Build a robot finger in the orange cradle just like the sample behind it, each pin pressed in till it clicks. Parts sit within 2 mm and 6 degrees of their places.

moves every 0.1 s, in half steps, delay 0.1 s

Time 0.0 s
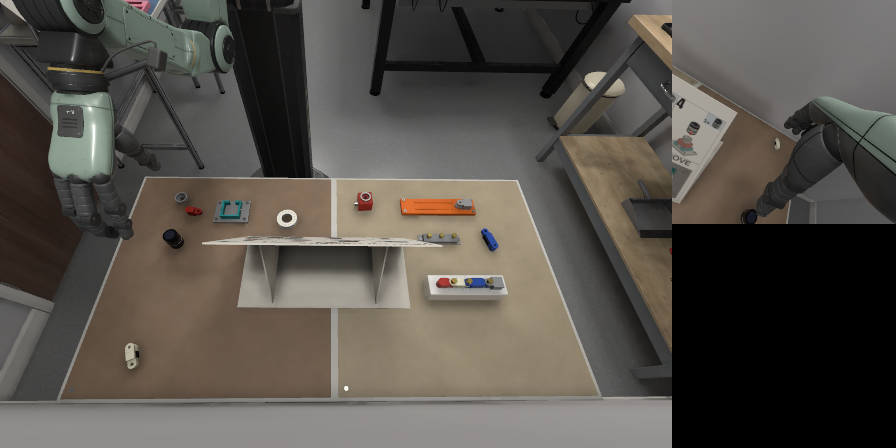C560 R420602323500600500492500400115t519487648i527625649m505626650r484626645e431595421

hold
Rm500498500
Ri497500500m500477498r500488501
Ri495500500m501448482r500451492
Ri493500499m502435455r502429465
Rm502452449r503438437
Rm502478463r503470443
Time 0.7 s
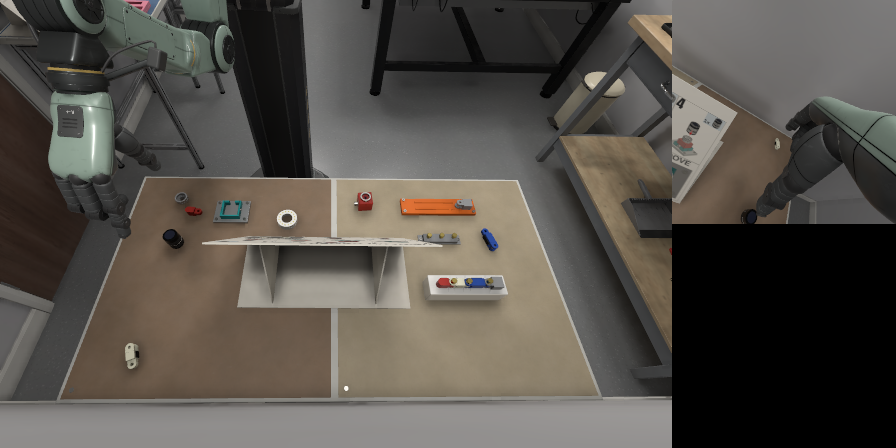C560 R420602323500600500492500400087t519487648i521623649m506564620r484564626e431595421

Rm501495485
Rm501498492r500500491
Rm500500494r500500498
B501500502
B503500507
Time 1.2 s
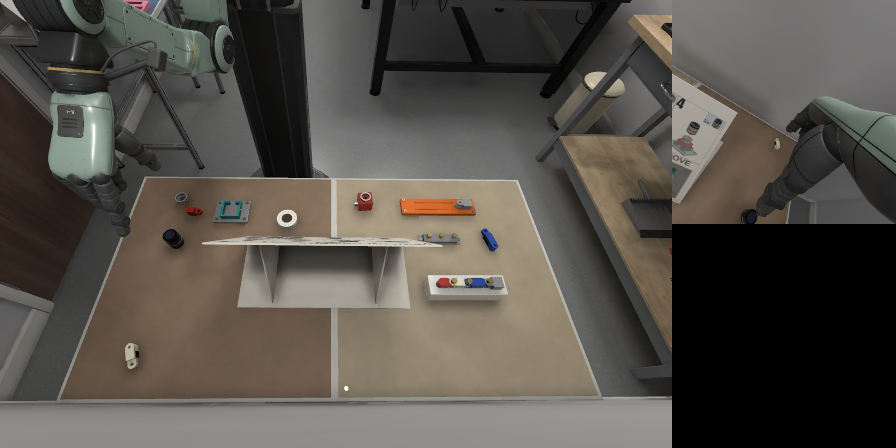C560 R420602323500600500492500400081t520487647i520621650m508553591r486548580e431595421

B505500515
B508500522
B511500529
R503500497 B514500535
B516501542
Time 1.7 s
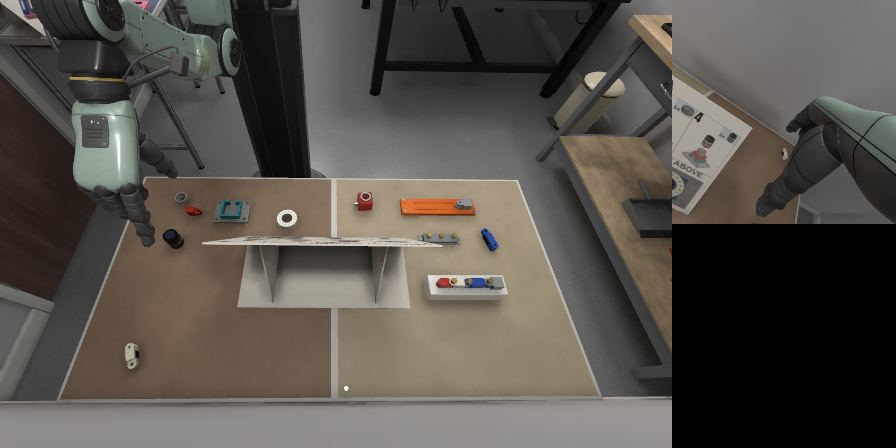C560 R432602317500600500500500400081t520487647i520621650m508553590r486548580e434595417

B518501548
R503502500 B520501551
B521501555
B523501560
B524502563
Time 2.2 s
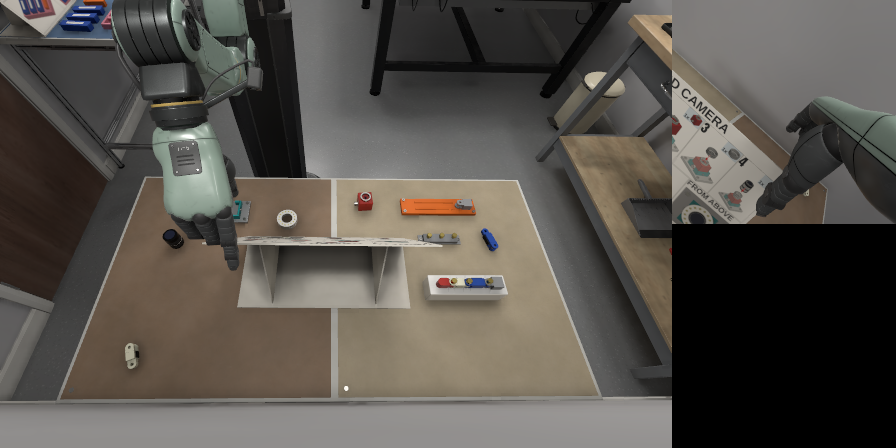C560 R466602308500600500520500402081t520487647i520621650m508553590r486548580e448595407

B525502566
R503500500 B525502566
B526502566
B526502566
B525502565
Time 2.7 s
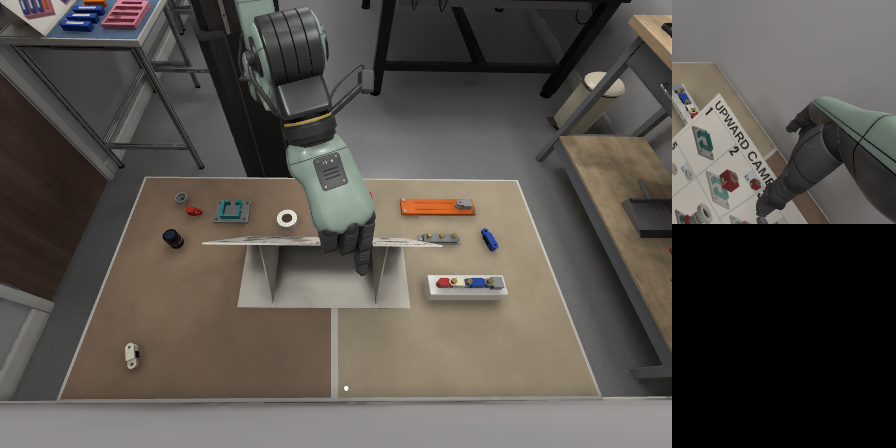C560 R511602306500600500544500410081t520487647i520621650m508553590r486548580e468595397

B525502564
B524502561
B523501558
B521501554
B519501551
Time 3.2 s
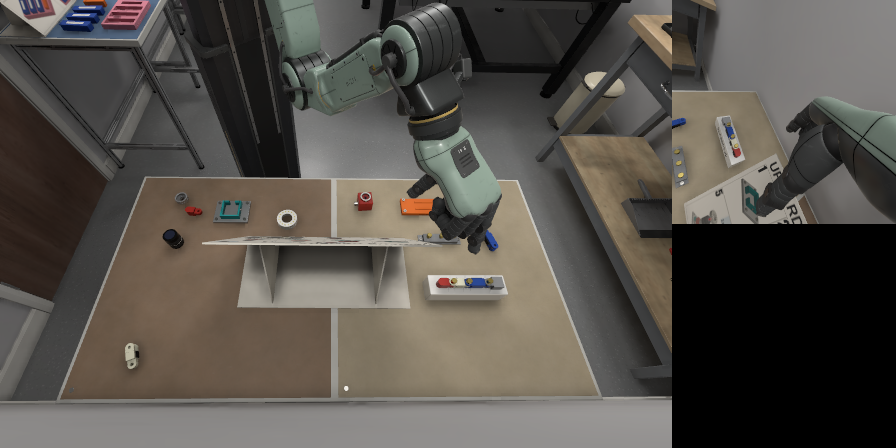C560 R552602314500600500564500423081t520487647i520621650m508553590r486548580e489595393

B517501546
R497498500 B515501540
B513501534
B510501527
B508501520
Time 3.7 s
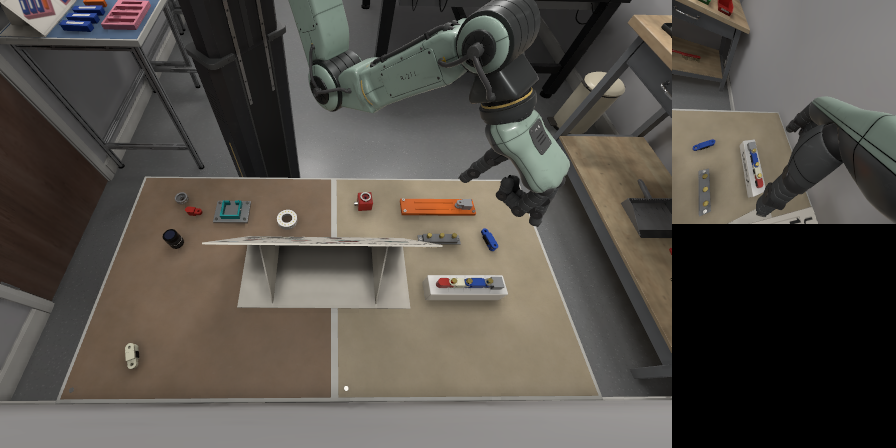C560 R577602325500600500575500434081t520487647i520621650m508553590r486548580e504595393

B505501513
R496500498 B502501506
hold
R497498500
hold
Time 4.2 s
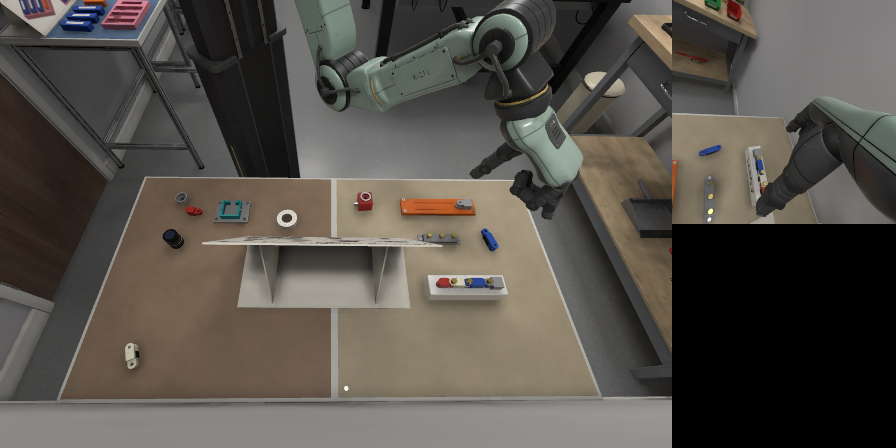C560 R581602327500600500577500436081t520487647i520621650m508553590r486548580e507595393

hold
hold
hold
hold
R510522507499492501500t500501500i499500500 B500500500
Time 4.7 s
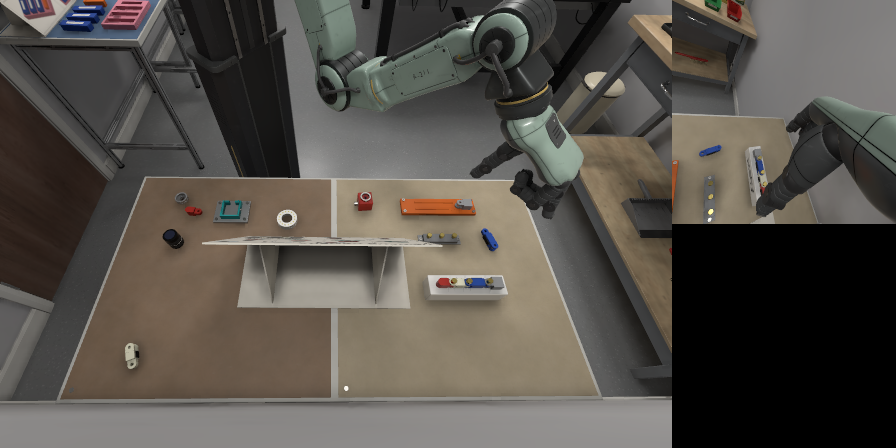C560 R581602328500600500577500436081t520487647i520621650m508553590r486548580e507595393

R524548514497482500500t500504501i500496500
R533572518497472500500t500507501i500493500
R539586524496468501500t500510501i500491500
R541592527494466500500t500511501i500491500
R541592527494466497500t500511500i500490500
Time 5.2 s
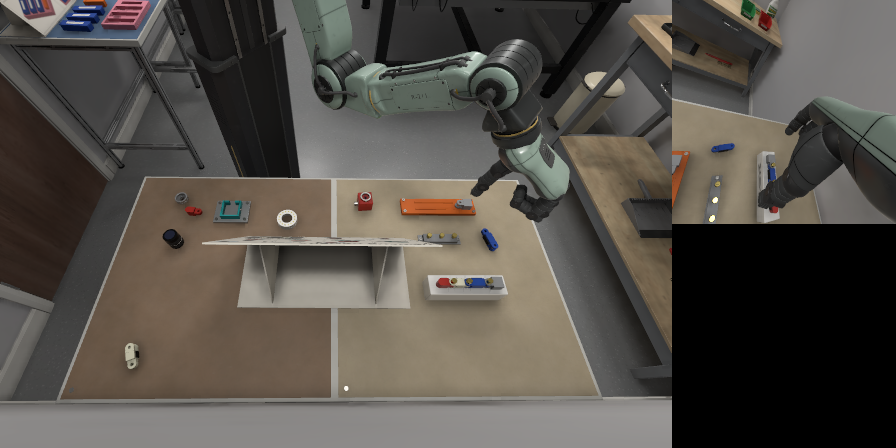C560 R589618332499600497589500455067t520496649i520612650m508553590r486548580e505597397

R540592526494466497500t500511500i500489500
R543590526494464497500t500510500i500489500
R543592526494464497500t500510500i500489500
R541592524494466497500t500510500i500489500
R541590524494466497500t500509500i500489500
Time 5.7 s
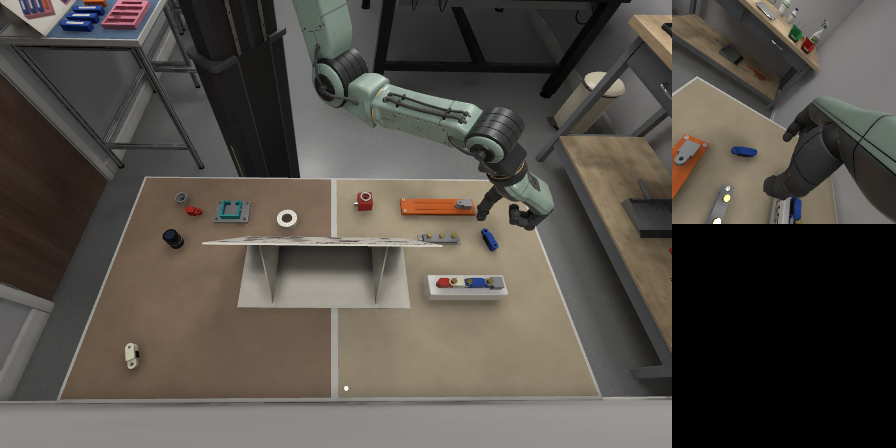C560 R601644339501600492599498487043t520512649i520595650m508553590r486548580e505598399

R540588526494466497500t500509500i500489500
R534580523496468496500t500510500i500494500
R526566517496470496500t500510500i500494500
R518544511496478496500t500510500
R508526506499486496500t500505499i501490498m500500499r500500499
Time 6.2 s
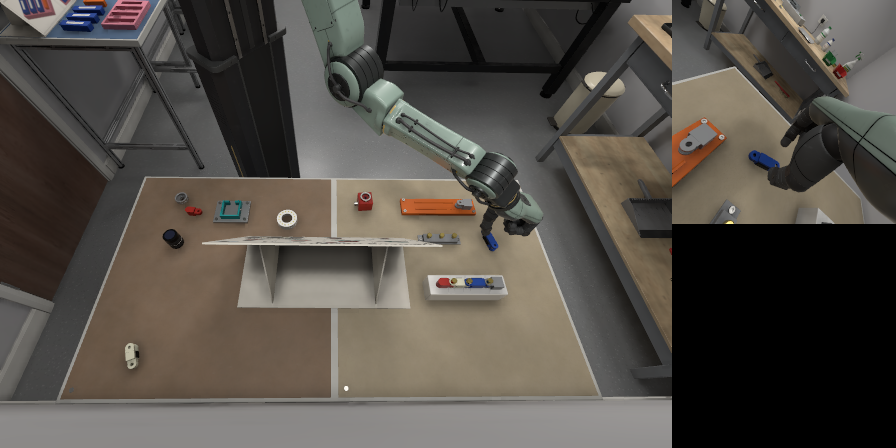C560 R610665344506599489599496517023t520526649i520583650m508553590r486548580e512594395

R503510503t500500499i500498500m500499500r500501500
R500502500500498500500t500501500m500500501
Rt500507499i500496499m500500499r500500499
Rt501516497i502486496m500500496r500500496
R500504500t500501500i500502500m500501500r500499500
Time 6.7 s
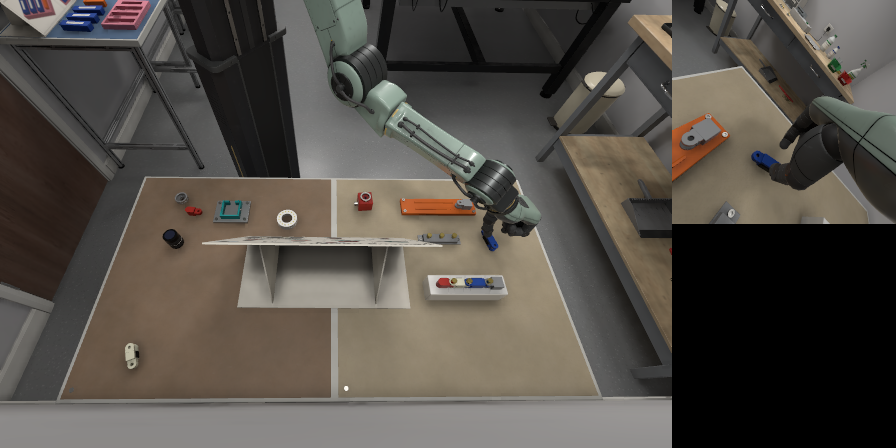C560 R611667345507599489598495521013t520533648i521577649m508552589r486549579e514593394

R497522500m500500502
R494538497r500500503
R497536497
R500524497
R500516500
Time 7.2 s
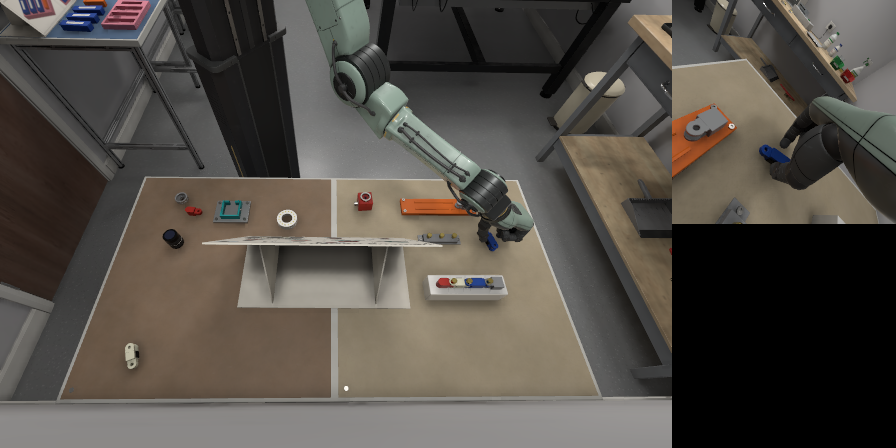C560 R610674344507599490598495521015t520532648i521581650m508552590r486548580e515592392

R499510501
hold
R500502500
hold
R500500500
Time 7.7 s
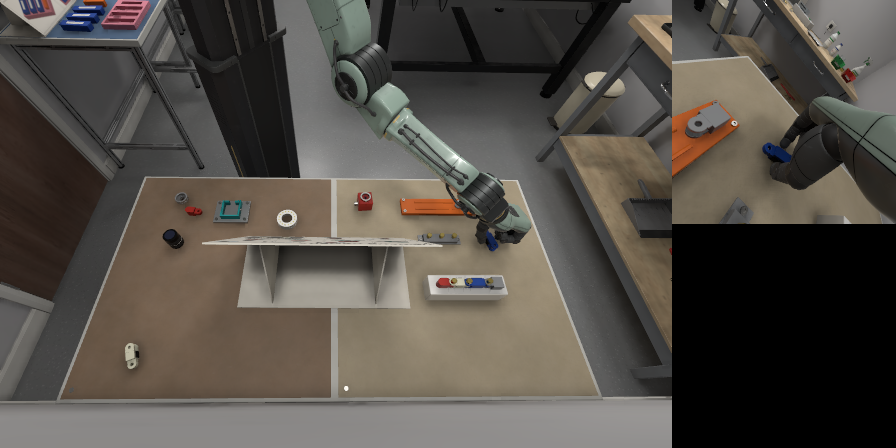C560 R610676344507599489598495521016t520532648i521581650m508552590r486548580e516591392

Rt500502500i500499500
Rt500505500i500496500
hold
Rt500504500i500495500
Rt500504500i501495500
hold
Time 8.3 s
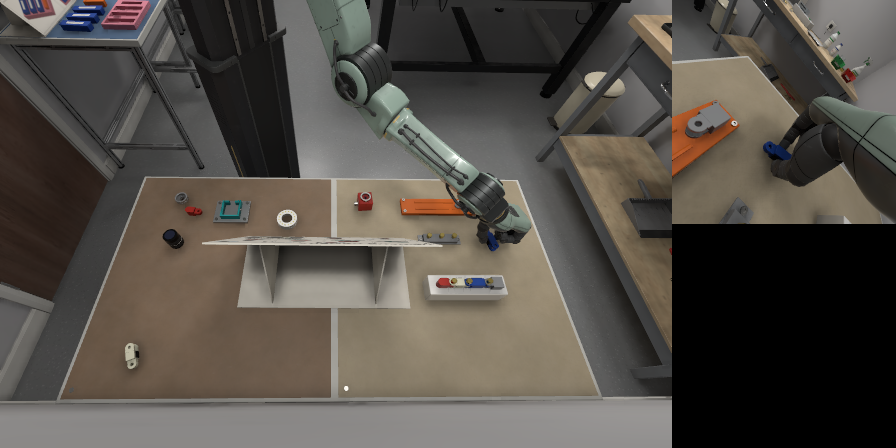C560 R610676344507599489598495521008t520537649i521576650m508552590r486548580e516591392

Rt499499500i500498500
Rt500504499i500495499m500500499r500500499
Rt501510497i501489497m500499496r500500496
Rt501516495i502486495
Rm500500496r500500496
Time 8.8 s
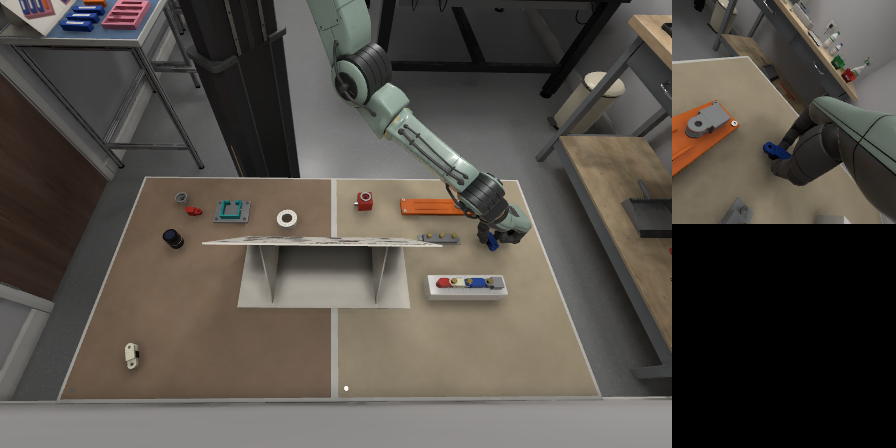C560 R610676344507599489598495521006t520538648i521573650m508552588r486549578e516591392

Rt501516496i502486496m500500496r500500497
Rt502515496i502486496m500500496r500500497
Rm500500496r500500497
Rm500500496r500501497
R500498500
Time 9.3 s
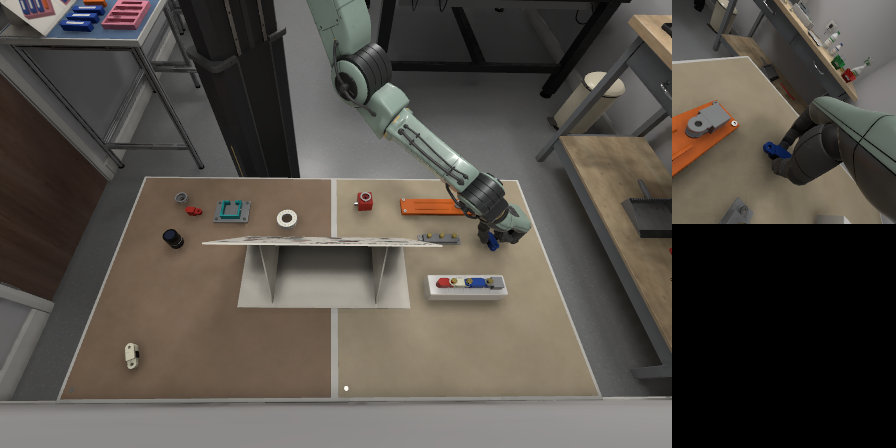C560 R610676344507599489598495521004t519539648i521573650m508552582r486549573e516591392

R500486500m500500496r500501497
R499474501500502500500
R493472504500514500500m500501497r500501497
R487474509500528500500
R482478513500536500500
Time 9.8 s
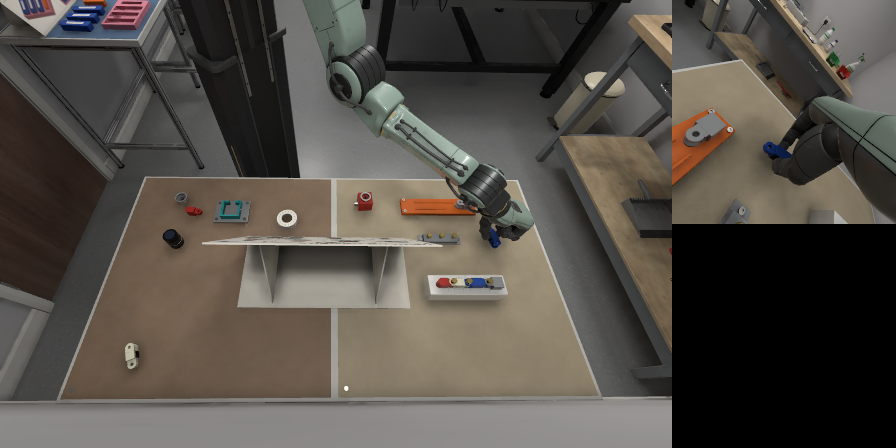C560 R609671345506599489599495514005t519539648i521573650m508553577r486550569e513594394

R478482518500536500500m500501499r500501499
R474488519500536500500
R474490519500536500500
R472490520500536500500
R474490522500536500500
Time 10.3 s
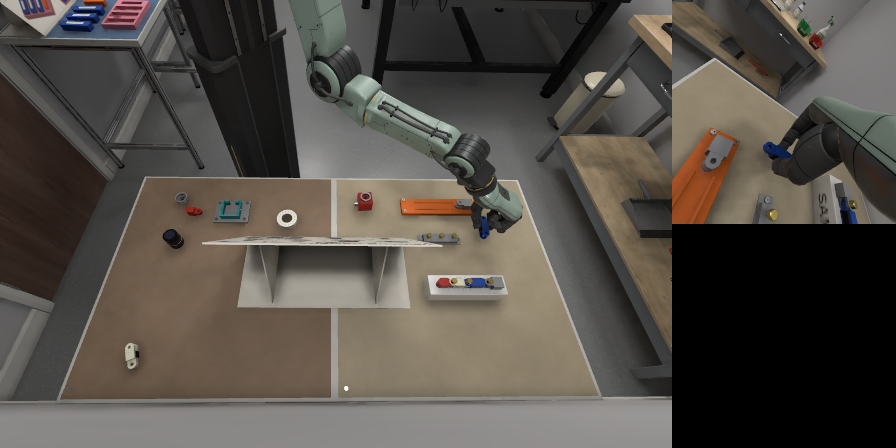C560 R602667350503599488598495479005t519539648i521573650m508554576r486551567e502601407

R474492522500536500500
R475492520500534500500
R472494520500534500500
R469494520500536500500
R467498520500536503500
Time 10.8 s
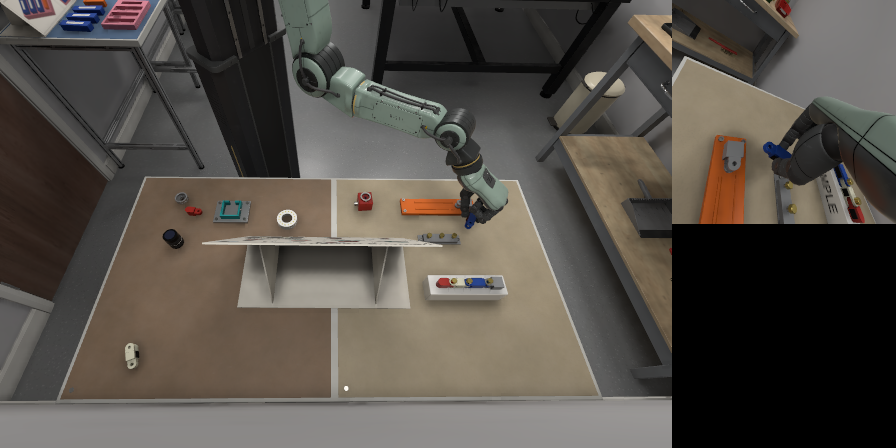C560 R594664355499599488585494448005t519539648i521573650m508554576r486551567e493604416

R462500521500536503500
R459504524500536500500
R457506524500536500500
R459508524501536501500
R467508523501536501500
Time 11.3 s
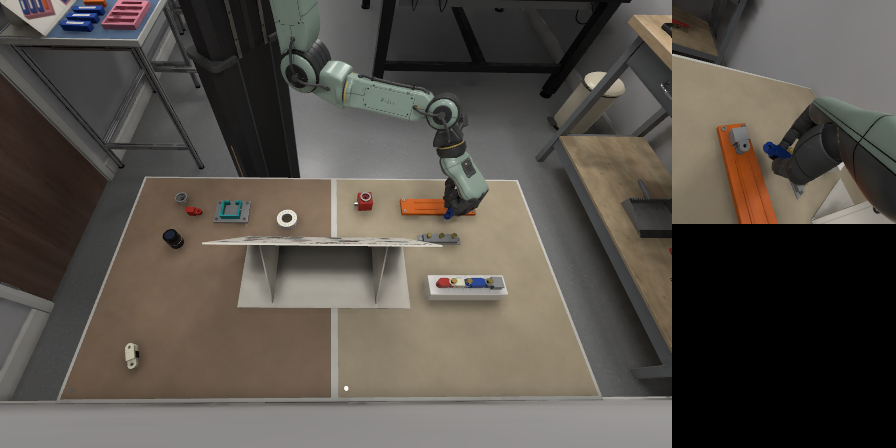C560 R583665361495599489562495422005t519539648i521573650m508554576r486551567e485605422

R474508522500534503500
R482508522499534501500
R496506522500536500500t503514496
R508506520501536501500
R516506518501536501500
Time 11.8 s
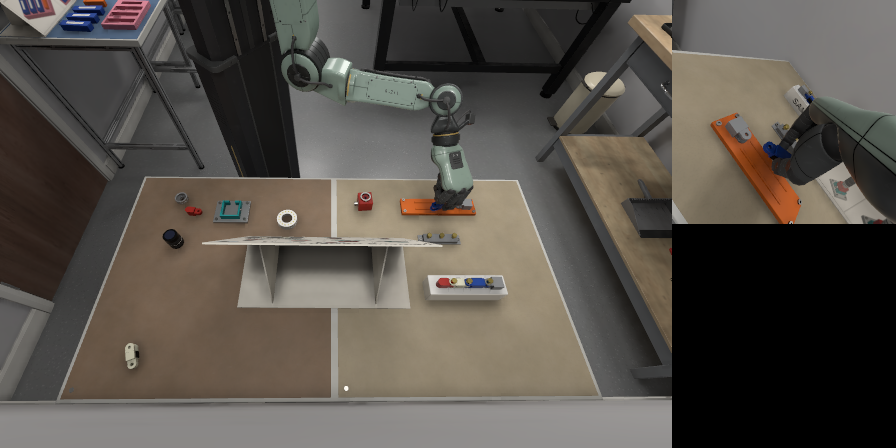C560 R578667367492599491532494405005t520539648i521573650m508554576r486551567e485605423

R521508516500534500500
R518512513500532500500
R512516510501528501500
R505514506501522501500
R501510504500514500500
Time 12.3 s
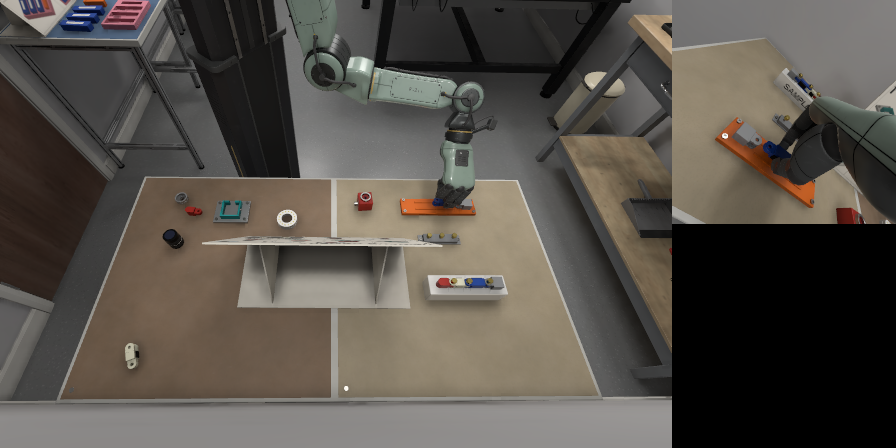C560 R582670371490599494502494400006t520539648i521573650m508554576r486551567e498603421

R499506501500508500500
hold
hold
hold
R501502499501496501500
R503506497503494500500
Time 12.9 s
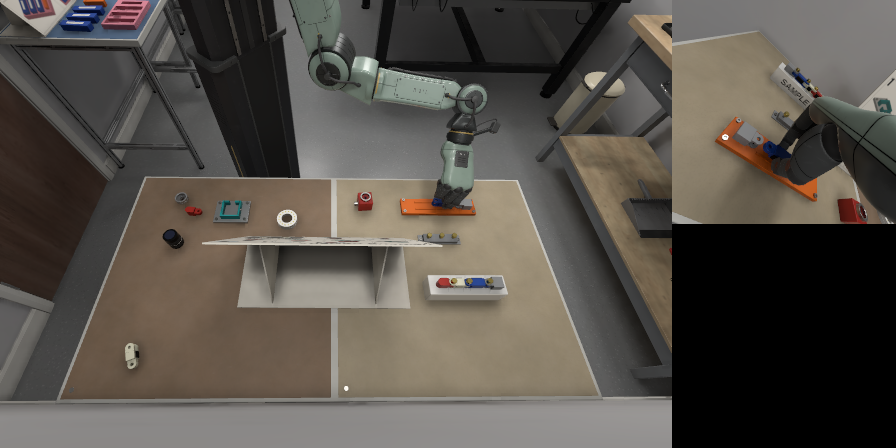C560 R582671372490599495497494400006t520539648i521573650m508554576r486551567e501603421

R503508497503494500500
R501510499
R503508500
R507504502
R510502502
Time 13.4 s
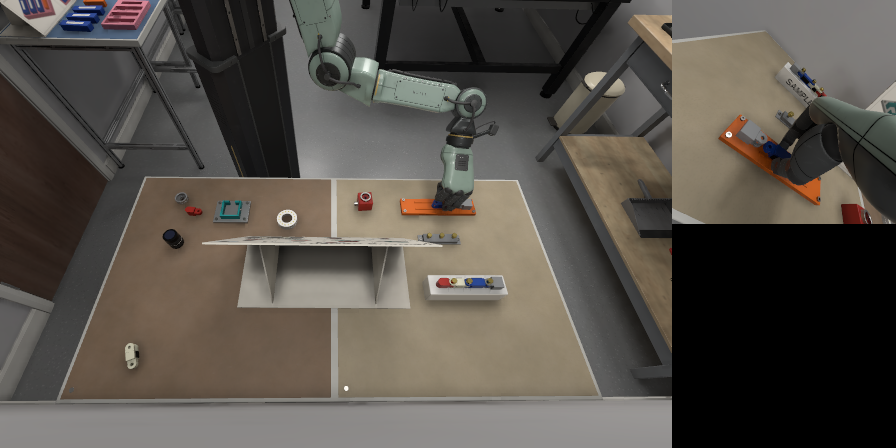C560 R583673371489599496501496400006t520539648i521573650m508554576r486551567e501603421

R511502500
R510500499
R510500499
R511502500
R510502502
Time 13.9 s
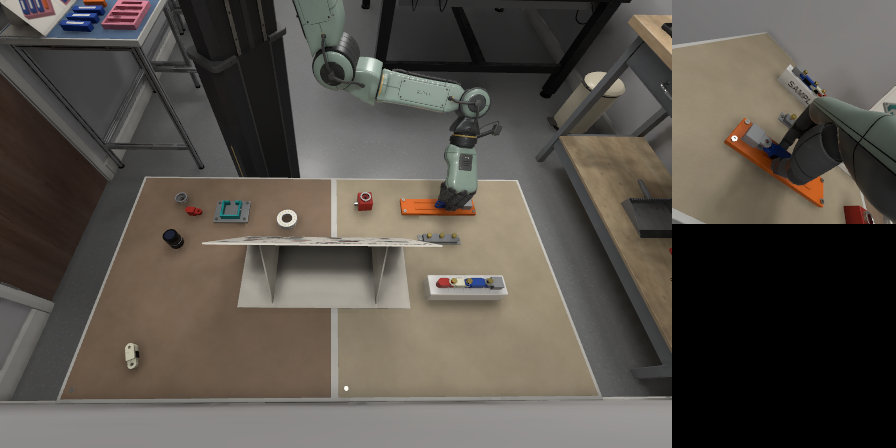C560 R585673371489599496501496400006t520539648i521573650m508554576r486551567e504602420

R508500500
R510500499
R508502500
hold
hold
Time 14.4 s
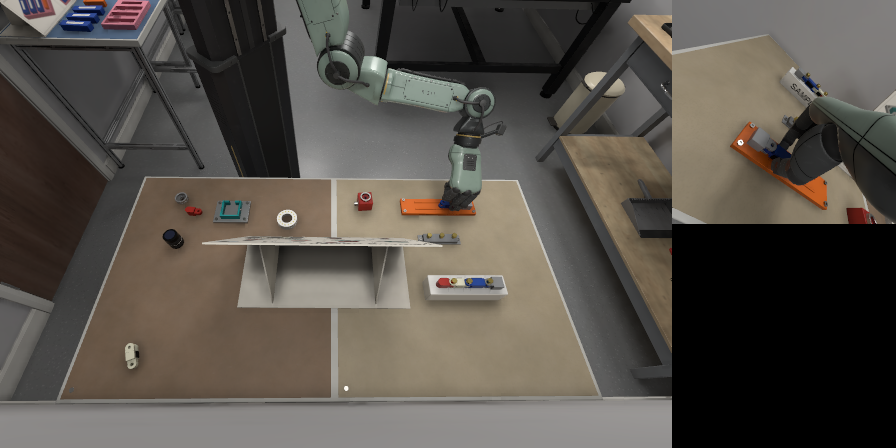C560 R588673371489599496501496400005t520539648i521573650m508554576r486551567e506601420

R500500500
hold
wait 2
Rt502512497i502487496
R503502500500500503500t501505499i501495499
Rt500499500i500501500
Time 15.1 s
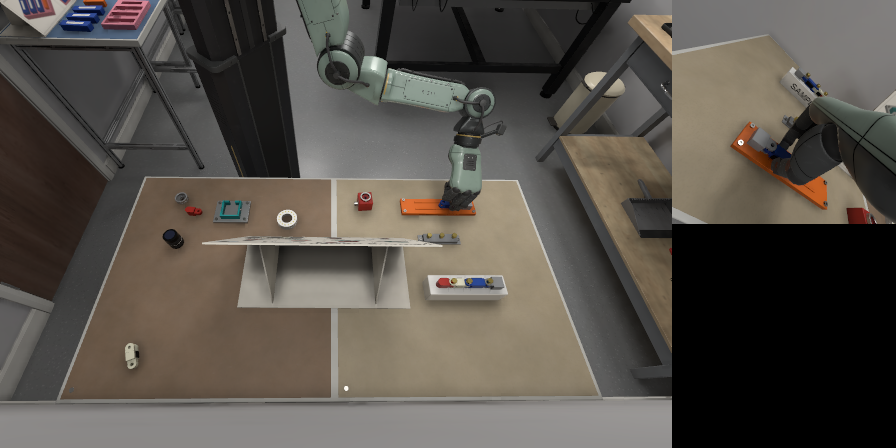C560 R588673371489599496501496400006t520539648i521573650m508554576r486551567e506601420

R501502499500500503500
R500502500500500503500i500501500
R500500500500500503500t501499500
R500496500t501498500i500502500
R500492500t500496500i499504500
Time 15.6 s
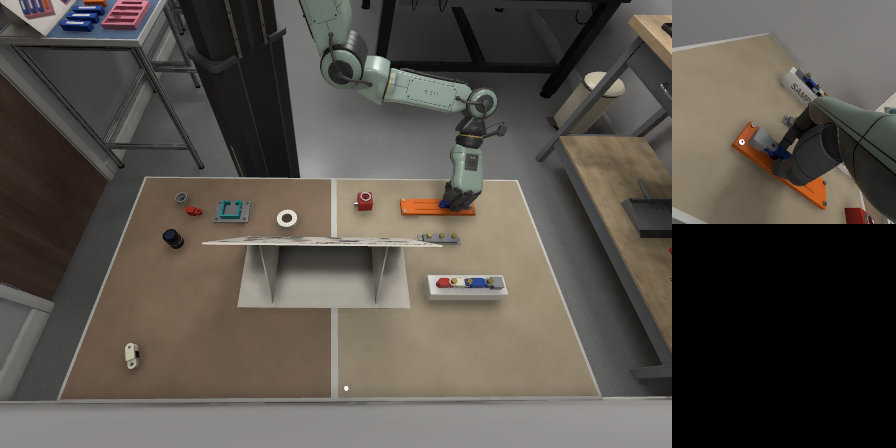C560 R588673371486599496501496400009t520537649i521575650m508554576r486551567e508601420

R500478500
R500466494500502500500m500500502r500498505
R497462470500510503500m500499509r500499506
R494466440498516507500m500499506r500499506
R493478422498520507500i500499500m500499509r500499507
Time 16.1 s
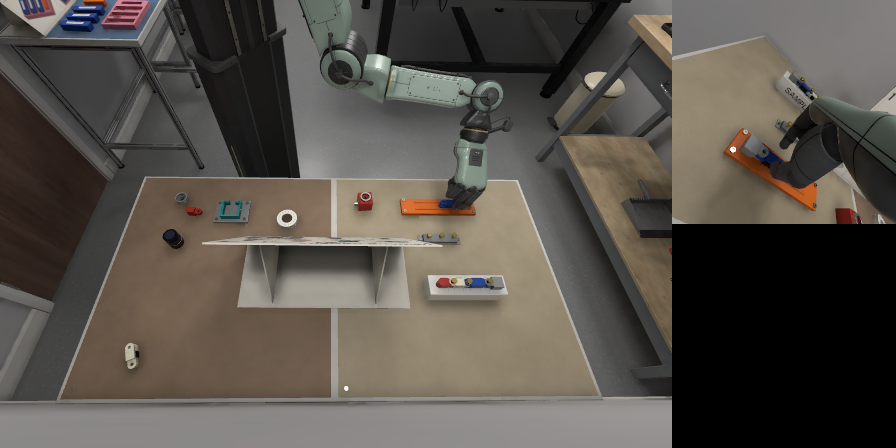C560 R587667369486599496498495400014t520533649i520579651m508553578r486550571e508600419

R492494418498520507500m500500506r500499506
R492506426498518507500m500500506r500499505
R493512436498516504500
R495516456497512503500m499500502
R498516474499508501500
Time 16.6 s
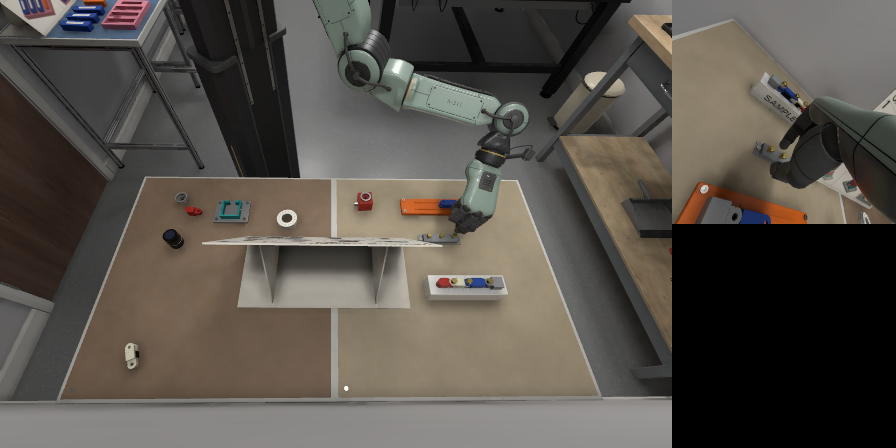C560 R585665348479598498481494402013t520533649i520579651m508552588r486549579e519595410

R500510489499504501500
hold
hold
R499500501
hold
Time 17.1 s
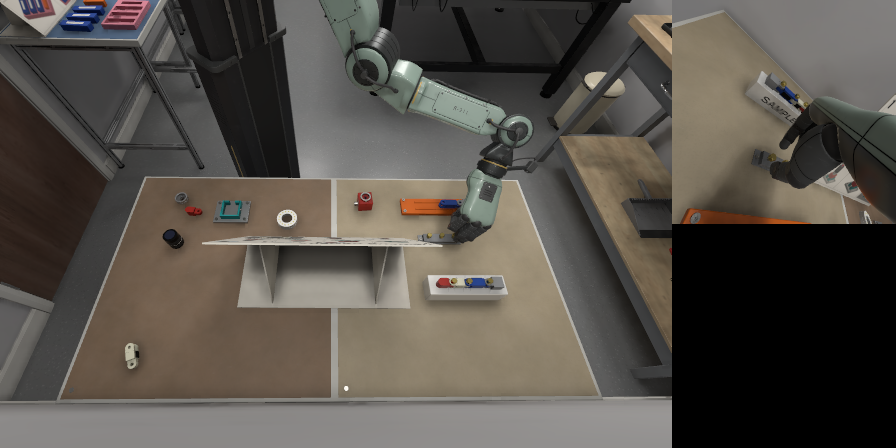C560 R585668345478598498477493403013t520533649i520579651m508552589r486549579e523593407

hold
R500514500t500503500i501495500
R500526500t500505500i501493500
R500524500i501493500
R501514499t499504500i500493500
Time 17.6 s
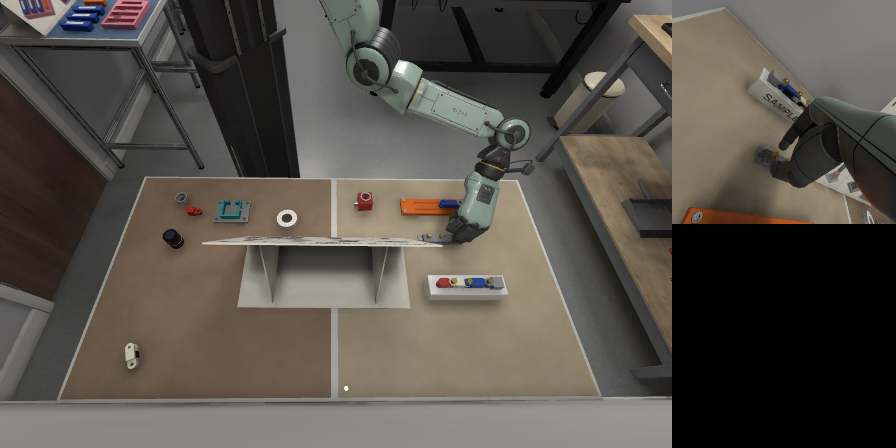C560 R585671345478597498477493403009t520536649i521575651m508552589r486549579e523592407

R500506500t499504500i500493500
Rt500504500i501493499
Rt500504500i500498499
Rt500502499i501494498
Rt500506498i501490497m501500497r500500498
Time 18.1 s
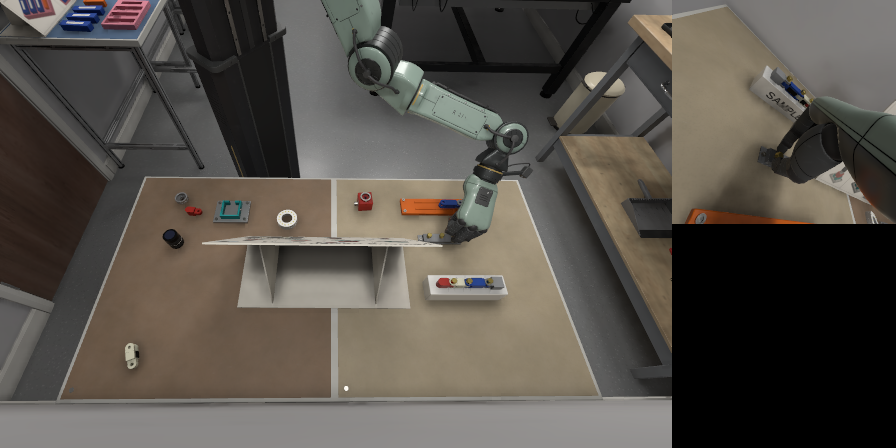C560 R585672345478598498477493403002t520540649i521569651m507552589r486549579e524592407

Rt501507498i502488497m501500496r500500496
Ri502489497
R501492501m500500496r500500496
R501484501m500500496r500500497
R501472501t500507498m500500496r500500497
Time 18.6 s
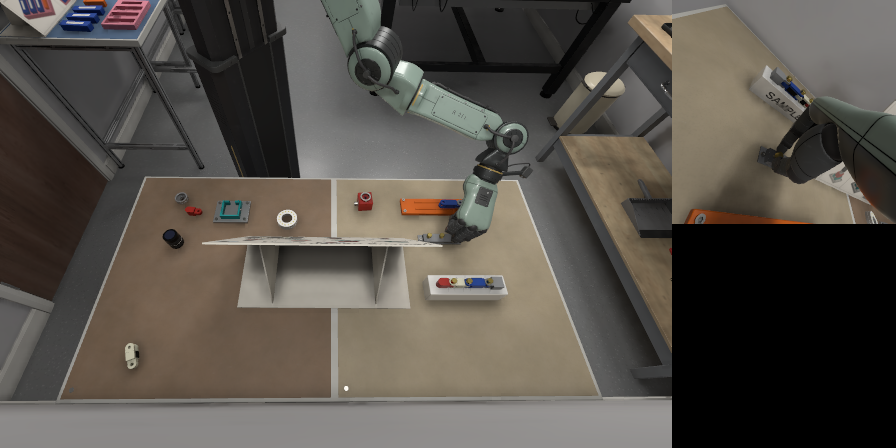C560 R585672345478598498477493403001t520540649i522568651m508553585r486549575e524592407

R501464507m500500496r500501497
R509462530
R518470554i501491497m500500496r500501497
R525482572
R527492579t501508498m500501497r500501497
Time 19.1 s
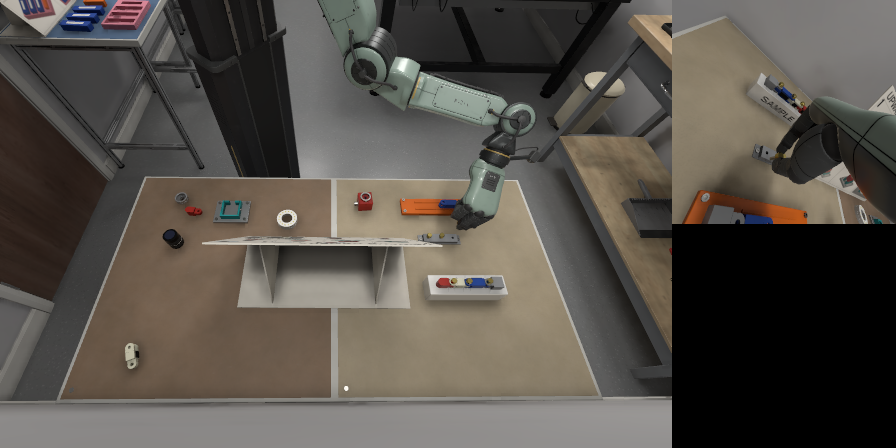C560 R587663351478598498477493403001t519540649i522567651m508553579r486550571e522594410

R525498575
R522504565
R515510546t502508498m500501499r500501499
R509512527
R505508512
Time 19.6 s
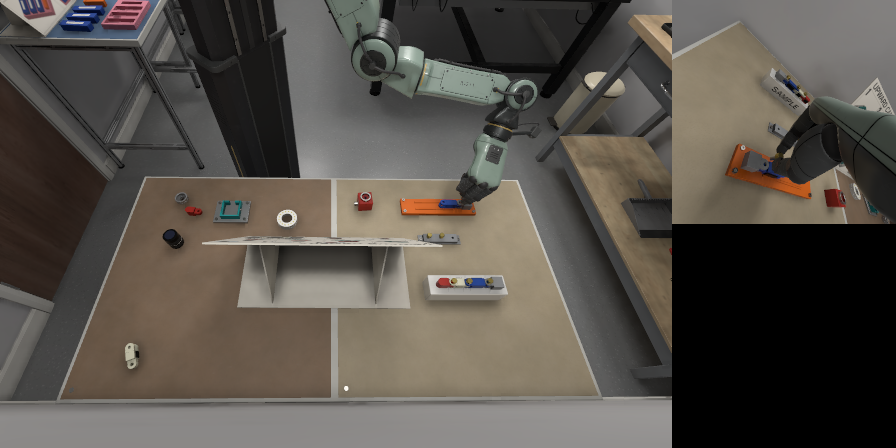C560 R593663370478598497477492403002t519540649i522567651m508554576r486551568e525593417

R503502503
R500500500
hold
R499500499503500500500
R500500494510500499500
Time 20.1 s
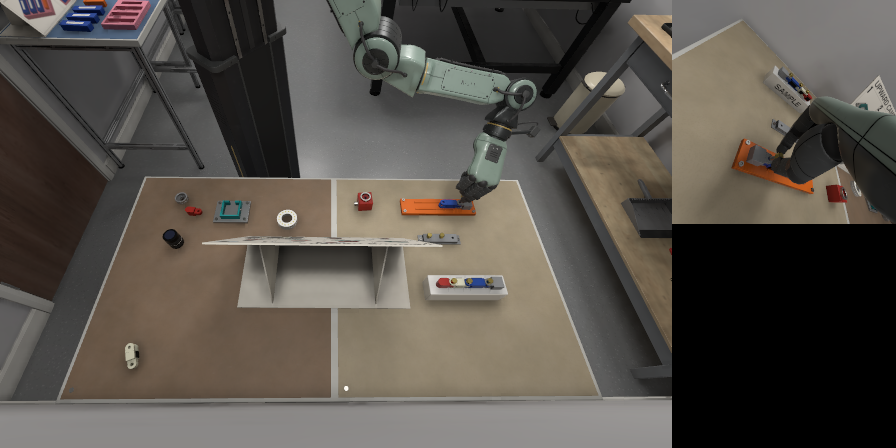C560 R594664371478598498477493403002t520540649i522567651m508555576r486551567e526592417

R499500490516500499500
R499500493513500499500
hold
hold
hold
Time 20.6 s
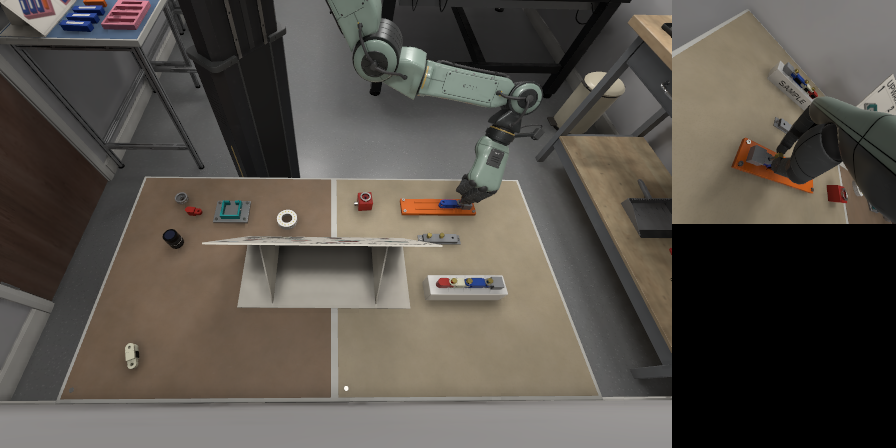C560 R593665370479597507477502403002t520540649i522567651m508555576r486551567e526592415

hold
R499502499
R499506499
R499506499
R500506500
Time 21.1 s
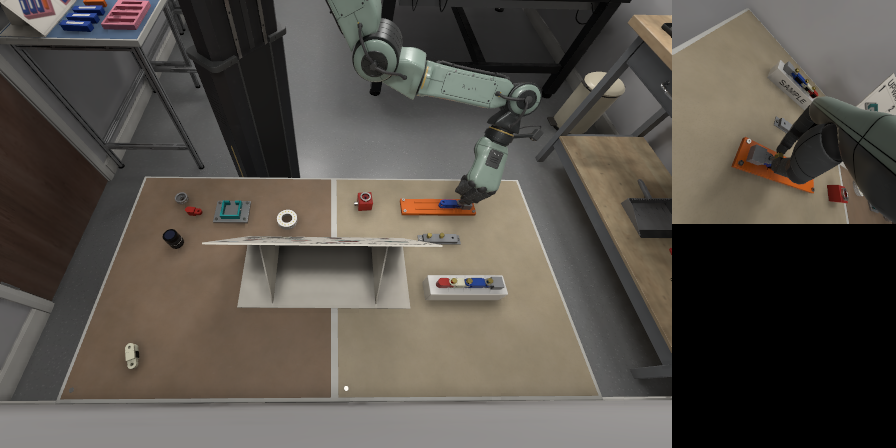C560 R593665370478597507477502403002t520540649i522567651m508555576r486551567e526592415

R501506501
R501508501
R500508500
hold
hold
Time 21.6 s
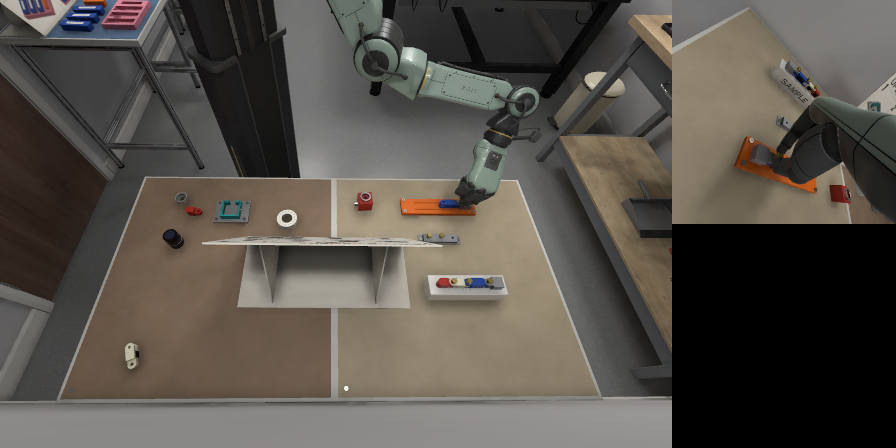C560 R593667370479597507477501403002t520540649i522567651m508555576r486551567e526592415

R500502500500500503500t501506498i501494498
Rt500502499i500498499
R500502500500500503500t500499500i500501500
hold
R500500500t500499500i500501500
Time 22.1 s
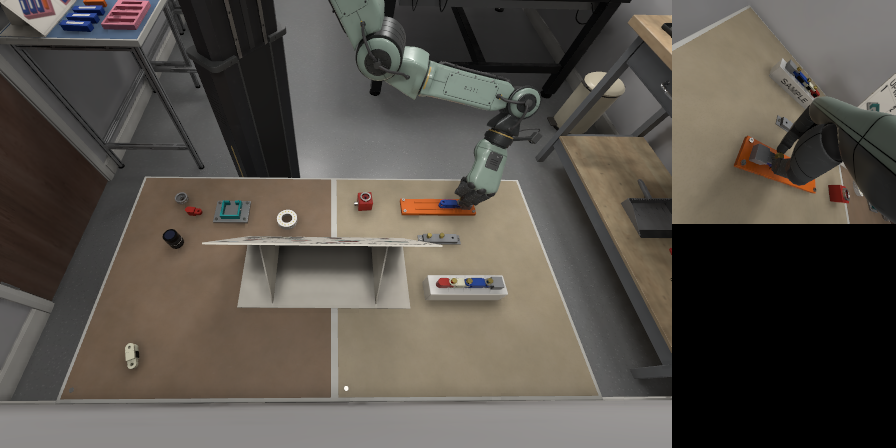C560 R593667370477597507477501403004t519538649i522568651m508555576r486551567e527591415

R500494500500500497500t500499500i500501500
R500478503t500497500i499503500
R501466510t500495500i499507499m500498503r500499503
R506474524t500497500m500499504r500499506
R507492534t500499500m500499509r500499506
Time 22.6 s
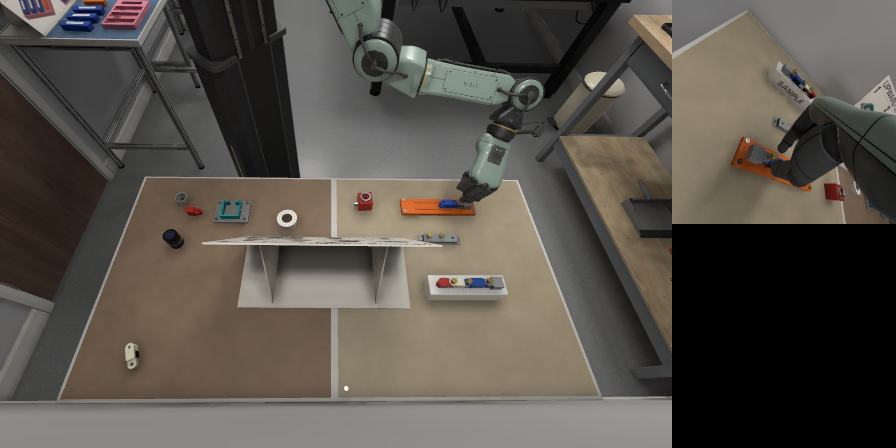C560 R594662372478597507477501403009t519535649i521572650m508553577r486551569e526592415

R506506524t501502500m500500506r500499507
R502514509t500503500m500500503r500499506
R501520501m499500503r500498505
R500524500r500499503
R497522500i500500501
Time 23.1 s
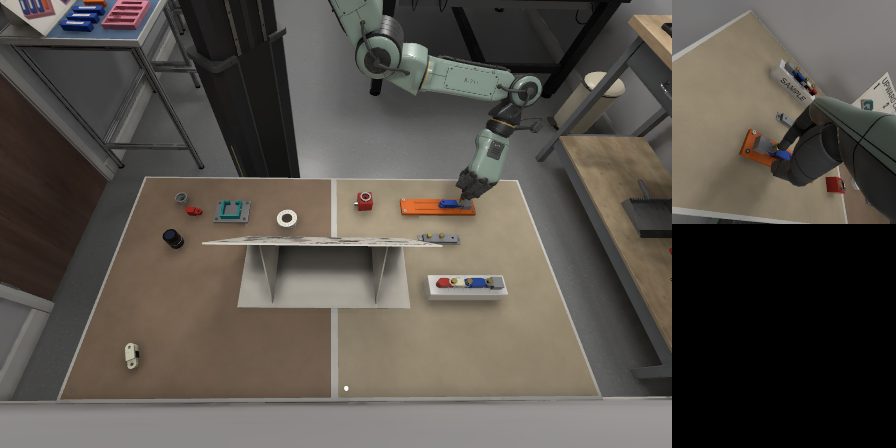C560 R595665376478597506477501403009t519537649i521576650m508553585r486549579e527592417

R499520501m500500503
R499518501
R499510501
R499500501m500500502
R499488501
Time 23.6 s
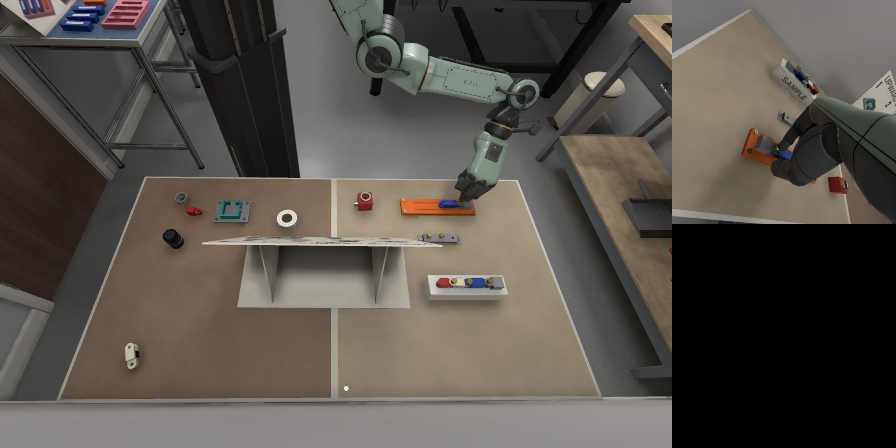C560 R595666376478597506477500403008t519537649i521575650m508553588r486548579e528591417

R500486500m500500501
hold
hold
hold
R476488489500504497500t500499500i500501500
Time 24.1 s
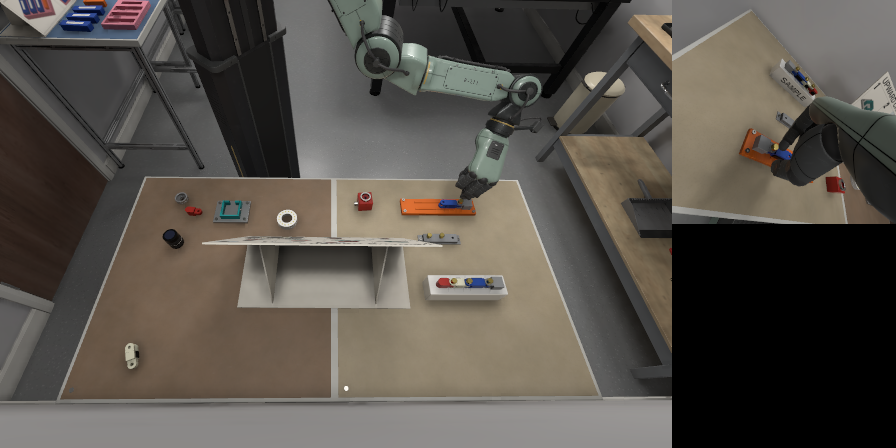C560 R595664376478597506477501403008t519537649i521576651m508552590r486548579e527592417

R451474477500508494500t500496500i499504499
R433466472500506494500t500495500i499505499
R425462469502502496500
R416460466502500496500
R412458461503500497500
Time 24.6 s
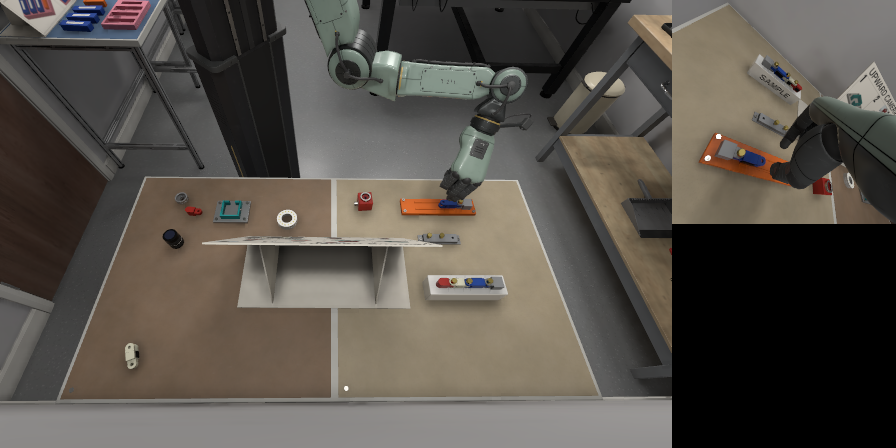C560 R580656369483598508474503404015t519532649i520580650m508553590r486548579e513599417

R408456462504498499500
R407454461504496499500
R405456462501496499500
R404456464501498499500
R404456464501498501500
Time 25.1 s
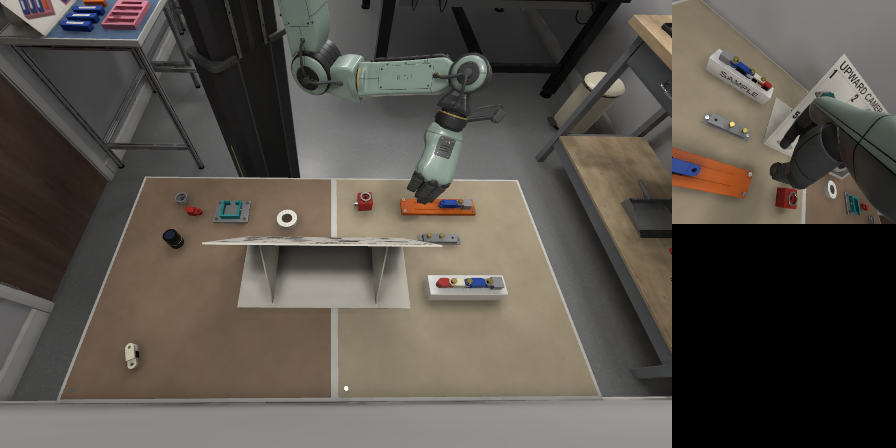C560 R555644359486598511476508403016t519532649i520580650m508553590r486548579e492604419

R407456464501498501500
R407456464
R404456464
R405458465
R407458464499502501500
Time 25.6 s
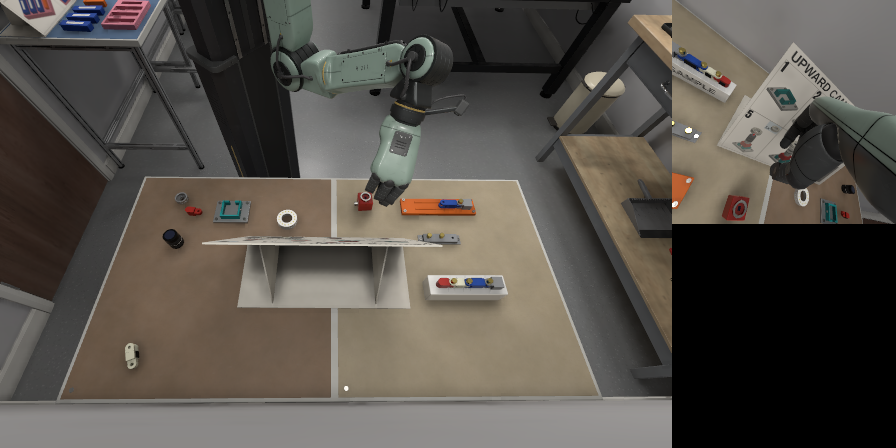C560 R529632349487598512477509403016t519532649i520580650m508553590r486548579e479606423

R405458462497504500500
R405456462497504500500
R405458462497506500500
R405458459497508500500
R407458458497508500500
